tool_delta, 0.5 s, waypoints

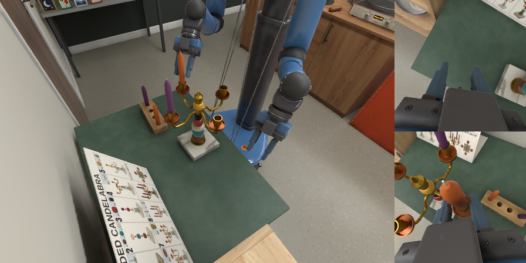R -55 465 674, -22 74 -63, -94 0 33, 34. L 195 550 375, -33 87 -37, -75 -1 66, 43. Base. Camera 1519, 0 77 64, 100 0 0

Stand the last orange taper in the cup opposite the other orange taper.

R473509475502500498500 L491531454500512500500 B500500500
